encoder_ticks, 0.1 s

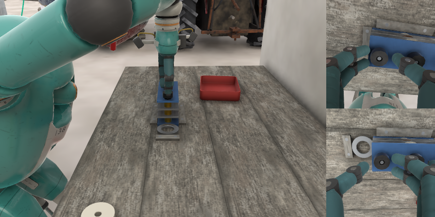R joints 141 57 -83 105 116 -88 -17, 450 -50 115, 0 4 -100, -10 99 4, 34, tips 0 -26 146, 12 24 147, -12 24 147. L joints 138 60 -83 109 -66 87 -6, 450 72 100, -1 -4 -100, 11 -99 4, 34, tips 0 26 146, 12 -24 146, -12 -25 147. Torso joints 341. Base. Camera 476 -784 385, -5 91 -42, 100 4 -2
3652,2696,1098,3247,3369,1049,1849,34,0,-26,146,12,24,147,-12,24,147,3622,2736,1103,3286,1301,3042,1982,34,0,26,146,12,-24,146,-12,-25,147,341,0,0,2048

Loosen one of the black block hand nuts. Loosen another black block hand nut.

3642,2693,1095,3254,3359,1059,1854,34,0,-27,146,12,25,147,-12,25,147,3622,2736,1103,3286,1301,3041,1982,34,0,26,146,12,-25,147,-12,-25,147,341,0,0,2048
